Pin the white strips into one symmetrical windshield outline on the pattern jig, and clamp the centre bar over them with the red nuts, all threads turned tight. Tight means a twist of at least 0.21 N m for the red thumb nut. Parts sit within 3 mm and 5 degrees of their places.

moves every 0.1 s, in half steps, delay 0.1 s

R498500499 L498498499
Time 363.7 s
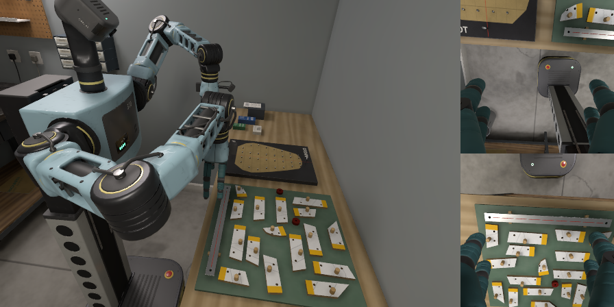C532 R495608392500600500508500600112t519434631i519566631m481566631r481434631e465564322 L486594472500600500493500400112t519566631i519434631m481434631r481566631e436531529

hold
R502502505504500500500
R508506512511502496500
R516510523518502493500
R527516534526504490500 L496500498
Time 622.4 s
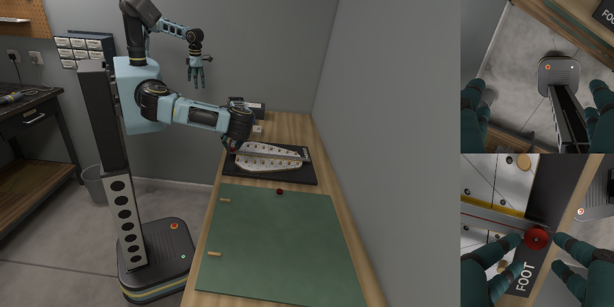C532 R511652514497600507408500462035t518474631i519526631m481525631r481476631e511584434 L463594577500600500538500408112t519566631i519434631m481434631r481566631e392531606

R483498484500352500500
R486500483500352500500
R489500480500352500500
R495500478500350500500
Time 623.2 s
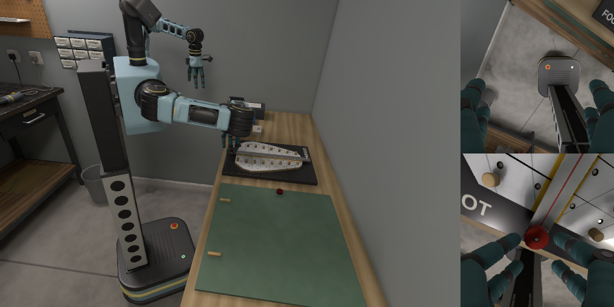C532 R509652508493600495554500416035t518474631i519526631m481525631r481475631e512581435 L463594577500600500538500408112t519566631i519434631m481434631r481566631e392530606

R515500485500352500500e502486505
R517500490500350500500e502486505
R518498493500350500500
R521498498500350500500
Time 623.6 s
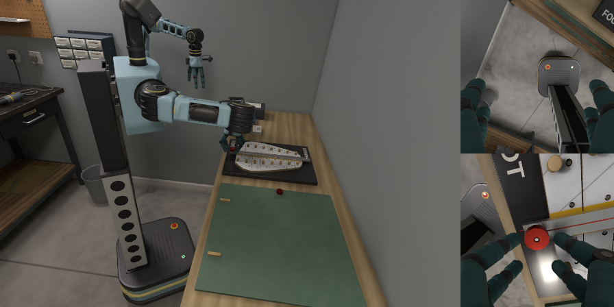C532 R512652506499600492599500488035t518474631i519526631m481525631r481474631e512579436 L463594577500600500538500408112t519566631i519434631m481434631r481566631e392531606

R519498502500352500500
R518498508500356500500
R514498508500376500500
R509500509500404500500
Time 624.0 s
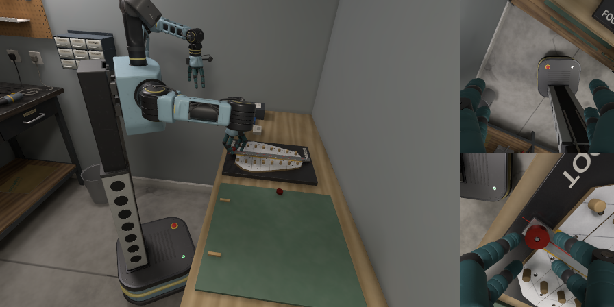C532 R515652506505600493581500559035t518474631i519526631m481525631r481474631e512578436 L463594577500600500538500408112t519566631i519434631m481434631r481566631e392531606

R505500504500442500500
hold
hold
hold
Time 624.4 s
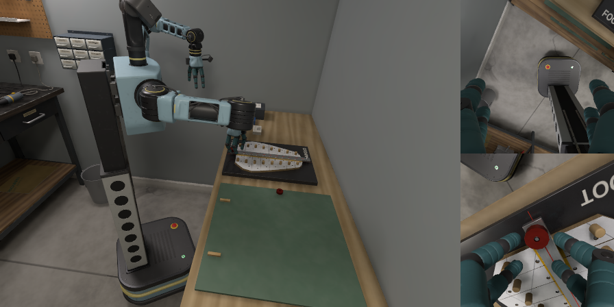C532 R516652508507600495556500583035t518474631i519526631m481525631r481474631e512577436 L463594577500600500538500408112t519566631i519434631m481434631r481566631e392531606

hold
R496502498t500506500i500494500m500495500r500506500
R496504498t500502500i500497499m500498500r500502500
Rt500507498i500489497m500490498r500510498
R498502499500502500500t500505500i500495500m500496500r500505500
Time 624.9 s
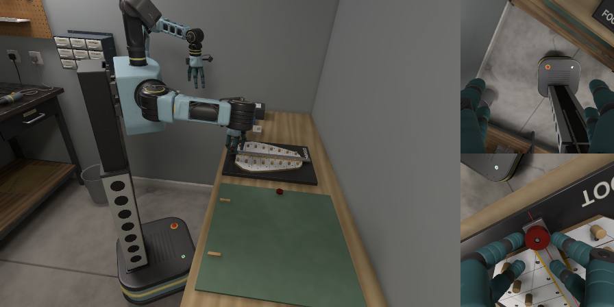C532 R516653508507600495556500583028t518478631i519522631m481522631r481477631e512577436 L463594577500600500538500408112t519566631i519434631m481434631r481566631e392531606

R499500497500510500500
R495500496500524500500t500498501i500503501m500498501r500503501
R494500493500548500500m500497501
R491502491500574500500t500506498i500491497m500493498r500507498
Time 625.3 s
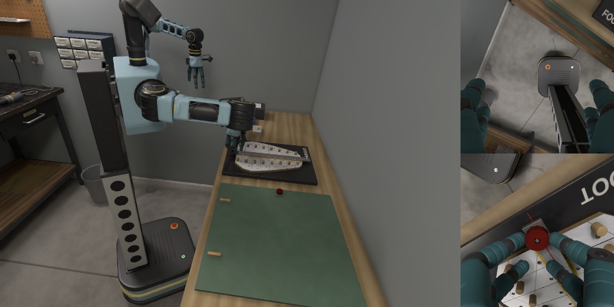C532 R516653507506600495566500575026t518479631i519522631m481517631r481483631e512578436 L462594577500600500538500408112t519566631i519434631m481434631r481566631e392531606

R487500490500604500500t500513495i500481493m500485494r500515493e500502500
R483500490500626500500t500517494i500475490m500481491r500520491
R479498493500640500500r500515493
R477498497500646500500t500516494
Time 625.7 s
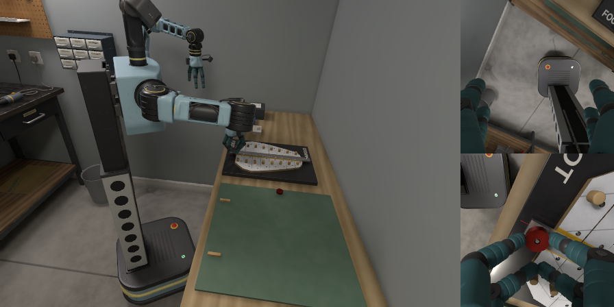C532 R514653506502600492596500528021t518481630i519519631m481506627r481495626e512578436 L463594577500600500538500408112t519566631i519434631m481434631r481566631e392531606

R478498501500650500500m500491496
R478498505500650500500
R481498509500650500500
R484498512500648500500e499506497
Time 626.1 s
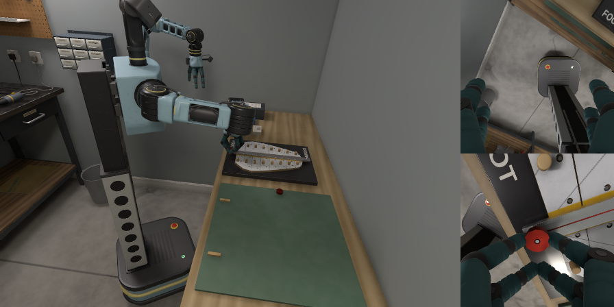C532 R510653507495600494576500435021t518482630i519519631m481506627r481495626e512582435 L463594577500600500538500408112t519566631i519434631m481434631r481566631e392531606

R488498517500648500500
R492498518500648500500
R496498520500648500500
R500498520500648500500
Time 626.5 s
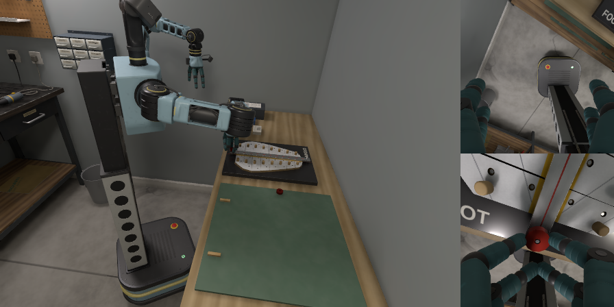C532 R508653510491600500500500400021t518482630i519519631m481506627r481495626e511583435 L463594577500600500538500408112t519566631i519434631m481434631r481566631e392531606

R503498517500648500500
R508498517500650500500
R511498514500650500500
R515498511500648500500e499506502
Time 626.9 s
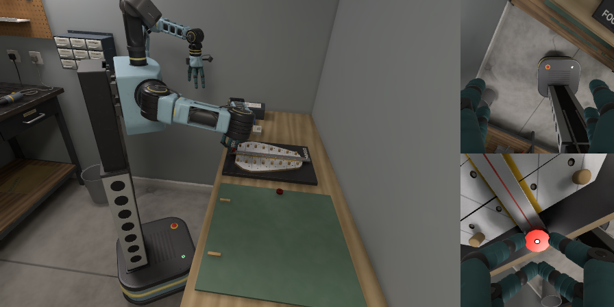C532 R509653513493600506431499428021t518482630i519519631m481506627r481495626e511584435 L463594577500600500538500408112t519566631i519434631m481434631r481566631e392531606

R517498506501648498500e500500500
R517498501501648498500
R519498497500648500500
R518498493500650500500
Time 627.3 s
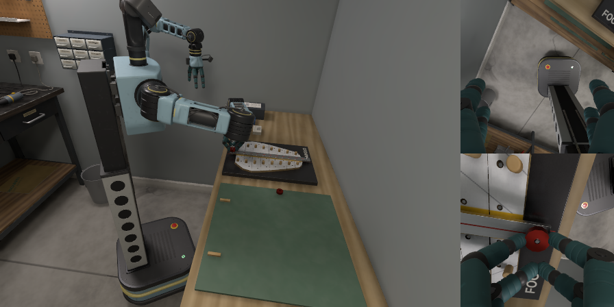C532 R513653514501600509401500517021t518482630i519519631m481506627r481495626e511586434 L463594577500600500538500408112t519566631i519434631m481434631r481566631e392531606

R516498489500650500500
R513498486500646500500
R508498486500624500500
R506498487500596500500
